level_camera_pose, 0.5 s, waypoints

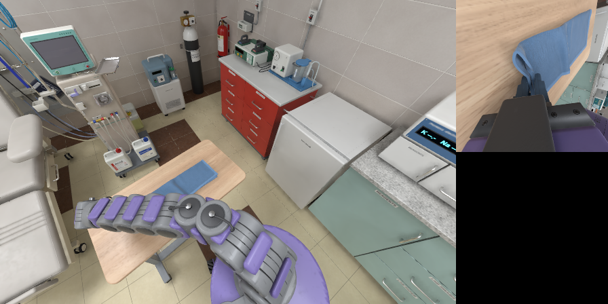R -388 875 332, 58 72 38, 61 -69 40, 15. Base. Head -22 52. Camera 1747, 0 79 61, 100 0 0
R403719333558572538561431540015 B500500500 E500500

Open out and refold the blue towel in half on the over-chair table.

R403718333558572538560431540026
